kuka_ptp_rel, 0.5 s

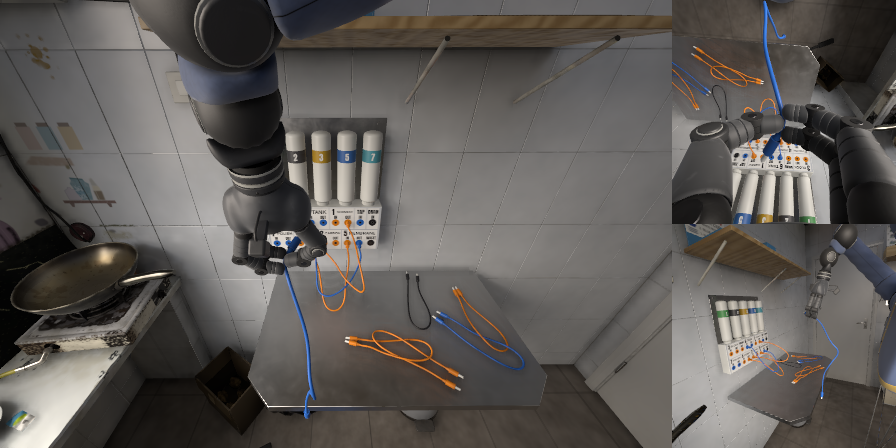R joints 142 8 -93 129 -67 26 118, 460 140 498, 29 3 -96, -14 99 -1, 0, tips 0 -12 160, 15 7 161, -15 7 160. Torso joints 714. Base. Head 7 31. Camera 144 9 773, 85 11 -51, 13 -99 0

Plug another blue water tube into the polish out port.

; hold
